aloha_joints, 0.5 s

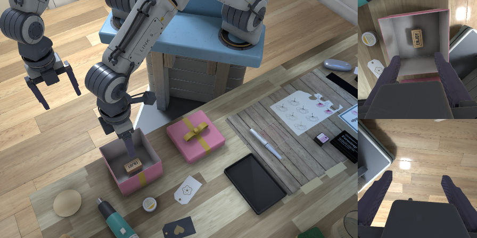R joints 12 17 113 0 51 -57, 645 -262 194, -1 1 -100, 71 -71 -1, 80. L joints -28 40 81 0 59 -19, 725 -53 158, -1 1 -100, -73 -68 0, 55. Torso joints 641. Camera 1071 170 844, -55 -13 -83, -22 97 0
[-0.492, 0.697, 1.414, -0.003, 1.038, -0.324, 0.69, 0.210, 0.288, 1.977, 0.006, 0.883, -1.001, 1.00, 0.641]

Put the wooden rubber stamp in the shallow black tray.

[-0.489, 0.753, 1.455, -0.001, 0.938, -0.310, 0.69, 0.211, 0.289, 1.976, 0.002, 0.880, -1.000, 1.00, 0.641]
